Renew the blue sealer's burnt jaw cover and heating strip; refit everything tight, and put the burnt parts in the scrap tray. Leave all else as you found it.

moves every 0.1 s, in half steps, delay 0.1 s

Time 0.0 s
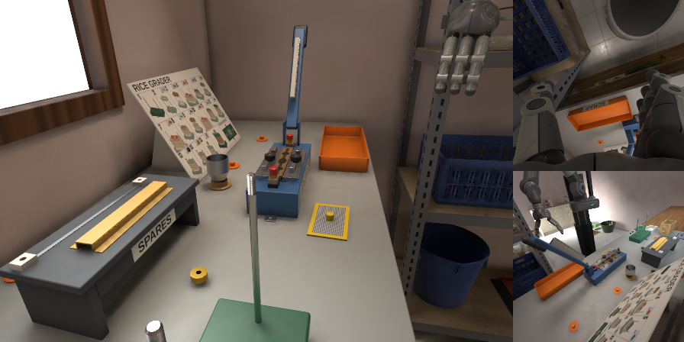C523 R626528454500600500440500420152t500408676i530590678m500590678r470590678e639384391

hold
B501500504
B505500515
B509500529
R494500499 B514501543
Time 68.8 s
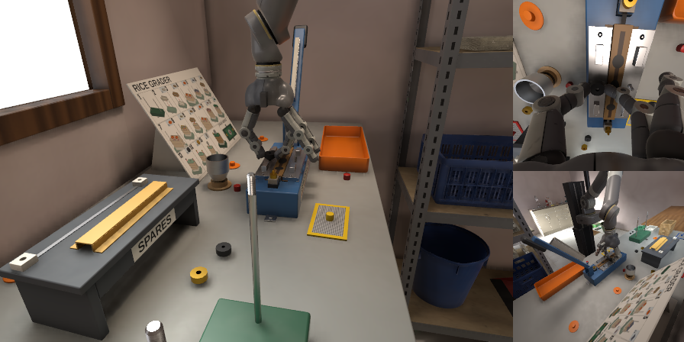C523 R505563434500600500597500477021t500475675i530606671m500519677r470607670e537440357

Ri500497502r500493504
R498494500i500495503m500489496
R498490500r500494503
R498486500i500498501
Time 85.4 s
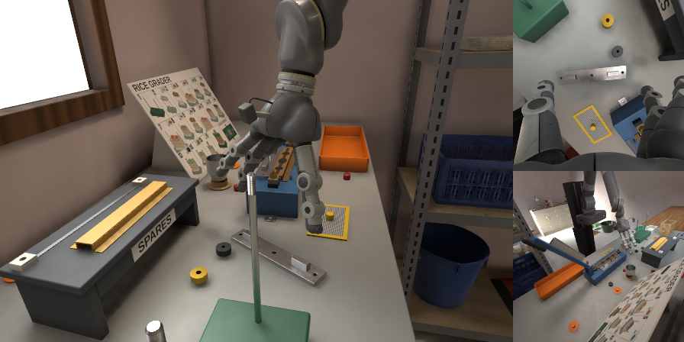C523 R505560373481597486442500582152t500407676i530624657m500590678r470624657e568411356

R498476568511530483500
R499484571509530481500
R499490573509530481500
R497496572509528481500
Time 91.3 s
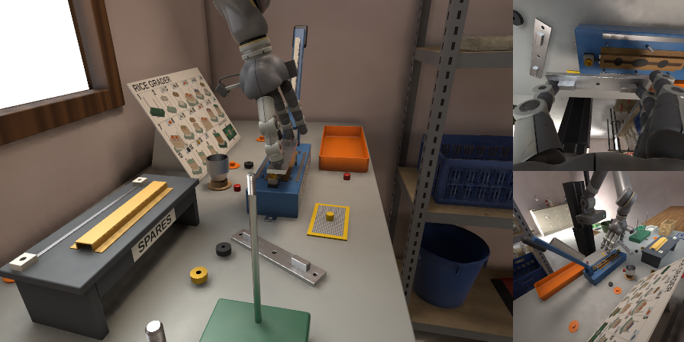C523 R513549402526596494523500597138t500417676i530595676m500578679r470594676e549424348

R526496397
R526498397
R526500397
R525504399
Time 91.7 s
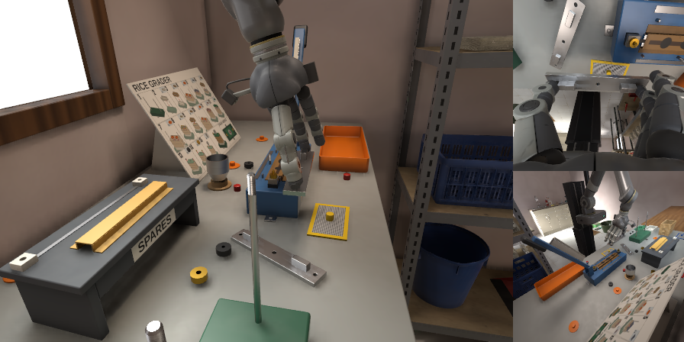C523 R519549379527596494523500597138t500417676i530595676m500578679r470594676e557416337

R525508399
R525512399
R525520399
R525530401
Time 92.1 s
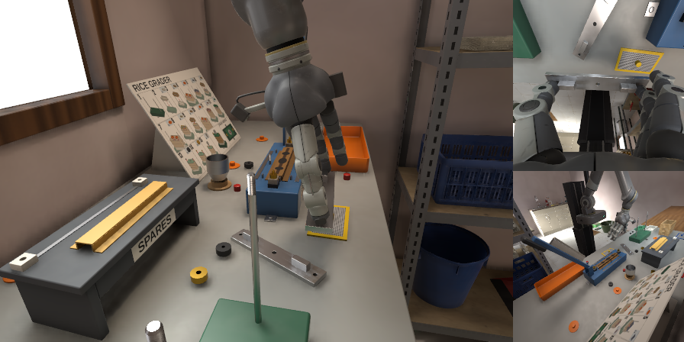C523 R524552356527596494523500597138t500417676i530595676m500578679r470594676e564413328

R524542409
R520554418
R516570434
R512580449
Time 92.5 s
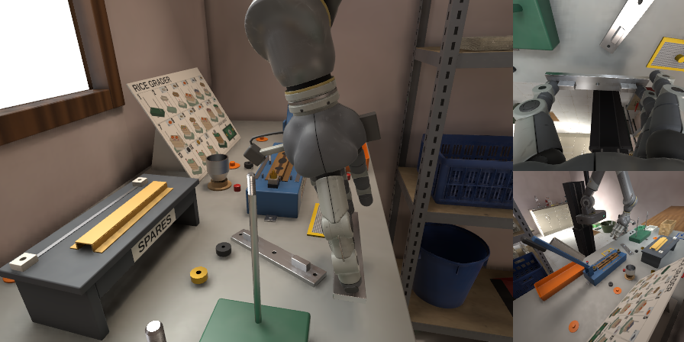C523 R529565338527596494523499597138t500417676i530595676m500578679r470594676e560416320

R508574471
R503558490
R500538500
R500520502
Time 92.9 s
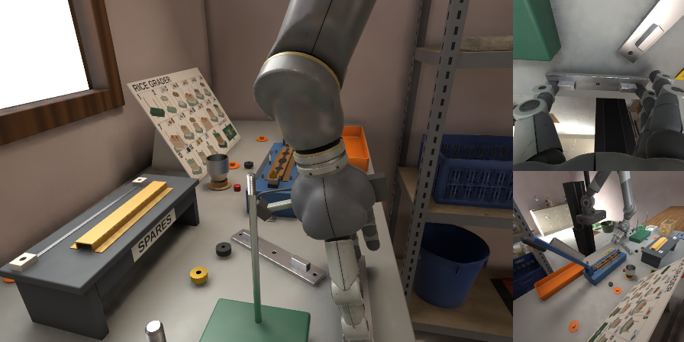C523 R530579334528596494523500597138t500417676i530595676m500578679r470594676e551424318

R500508500
hold
Ri500499500m500477503
hold
Rm500478503
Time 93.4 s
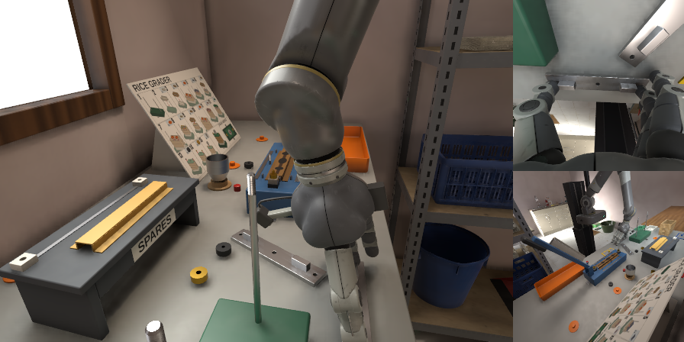C523 R530580334527596494523500597138t500417676i530594676m500578679r470594676e551425318

Rt500512504i500505498m500483503r500505498
Rt500503503i500514493m500494503r500515492
Rt500498502i500522488m500503502r500517491
Rt500493500i500520487m500510500r500516490
Rt500495499i500515489m500511498r500515489
